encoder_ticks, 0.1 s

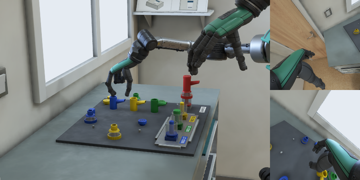R joints 82 53 -66 88 -127 80 -126, 622 -312 113, -1 2 -100, 93 -37 -2, 37, tips 15 21 125, 23 73 125, 6 73 125, -10 41 66, -21 39 60. L joints 110 68 -57 116 86 -104 46, 422 265 336, -1 0 -100, -100 -3 1, 96, tips 15 12 123, 21 -106 124, 4 -106 125, -13 -107 122, -28 -104 102. Torso joints 259. Base. Camera 678 1174 553, -7 -96 -28, -100 8 -2
2985,2654,1299,3054,599,2961,611,37,15,21,125,23,73,125,6,73,125,-10,41,66,-21,39,60,3296,2822,1396,3368,3031,859,2576,96,15,12,123,21,-106,124,4,-106,125,-13,-107,122,-28,-104,102,259,0,0,2048

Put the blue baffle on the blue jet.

3005,2556,1277,2851,535,2938,634,37,15,21,125,23,73,125,6,73,125,-10,41,66,-21,39,59,3296,2822,1396,3367,3032,860,2576,96,15,12,123,21,-106,124,4,-106,125,-13,-107,122,-28,-104,102,259,0,0,2048
